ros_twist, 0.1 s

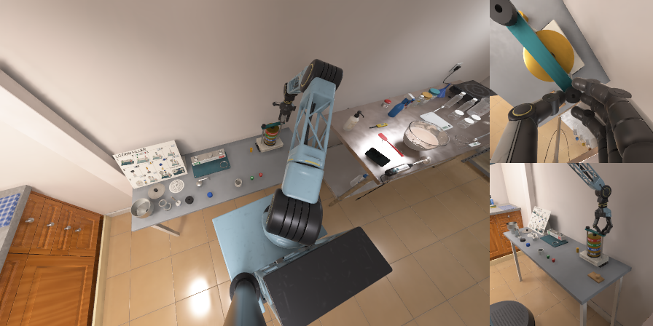R 771 -477 284, 4 -4 -100, 72 -69 6, 25, tips 0 -22 176, 30 10 174, 0 26 179, -30 11 174. Camera 2 176 1202, 48 -20 -85, -39 -92 0

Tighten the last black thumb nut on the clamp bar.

twist: {linear: {x: 0.014, y: 0.006, z: -0.001}, angular: {x: 0.00, y: 0.00, z: -0.61}}
gripper: {position: 0.010}
thumb: {thumb_x: 0.000, thumb_y: 0.000, thumb_z: 0.000}
index: {index_x: 0.000, index_y: 0.000, index_z: 0.000}
middle: {middle_x: 0.000, middle_y: 0.000, middle_z: 0.000}
ring: {ring_x: 0.000, ring_y: 0.000, ring_z: 0.000}
